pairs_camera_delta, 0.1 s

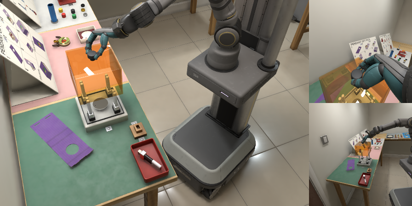R -209 -166 1090, -46 86 22, -74 -51 44, 25, tips 13 19 105, 18 56 105, 3 56 105. Base. Camera 1008, 1 -66 -75

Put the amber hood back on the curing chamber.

position x=+0 y=-1 z=+0 grip=-15 thumb thumb_x=+3 thumb_y=+20 thumb_z=-5 index index_x=-1 index_y=-13 index_z=-4 middle middle_x=+0 middle_y=-6 middle_z=-2 | base forward=+0 left=+0 turn_left=+0.0
